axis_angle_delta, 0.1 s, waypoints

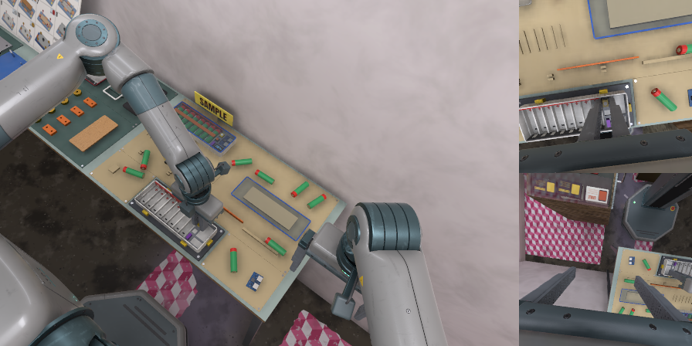R 419 -433 303, 0 0 -100, 0 100 0, 128. L 451 -81 34, 0 0 -100, -1 -100 0, 17. Base. Camera 174 -385 949, 47 25 -84, 60 -80 9

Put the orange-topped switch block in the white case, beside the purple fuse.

right position: 0.0 0.0 0.0; rotation: -0.66 -0.75 -0.03 0.1
left position: 0.1 0.1 0.7; rotation: 0.03 -0.31 0.95 0.5
base: 0.0 0.0 -0.1
